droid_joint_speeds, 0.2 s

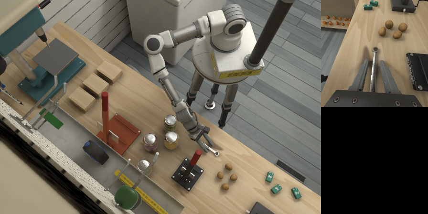R joints -4 94 57 108 107 -23 -43, 156 446 15, -47 47 -74, 71 71 0, 34. Torso joints 476. Camera 424 791 1357, -4 -40 -91, -99 13 -1

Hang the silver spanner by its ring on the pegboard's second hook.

[0.00, 0.00, 0.00, 0.00, 0.00, 0.00, 0.00, 1.00, 0.000]
